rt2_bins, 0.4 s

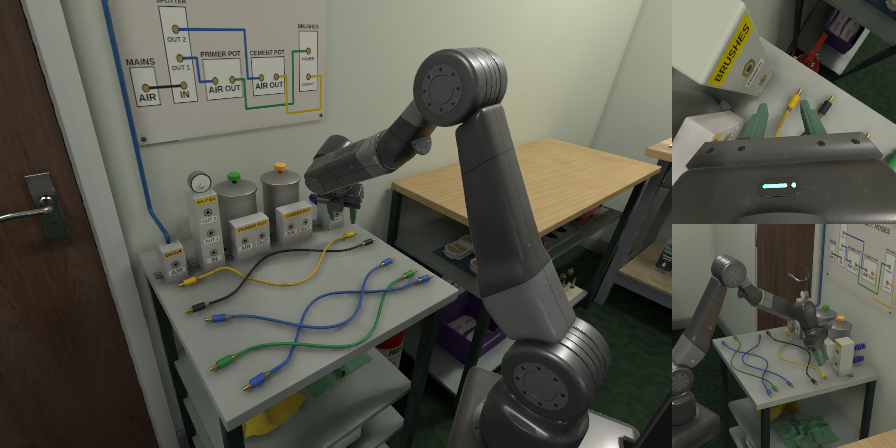R 574 -317 910, 9 -42 -90, -98 -20 0, 46. Camera 178 518 1398, 39 -78 -48, -88 -46 4

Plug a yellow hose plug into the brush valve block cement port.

0 127 126 126 129 128 118 148
